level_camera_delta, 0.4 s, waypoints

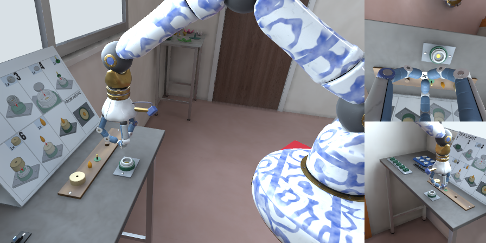R -145 427 624, -1 100 1, -53 1 -85, 14, tips 0 -16 133, 12 7 133, -13 7 132. Camera 487, 4 48 88, 100 -8 0

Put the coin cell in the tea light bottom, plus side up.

R516507467499500499486t500511493i487493491m512491490
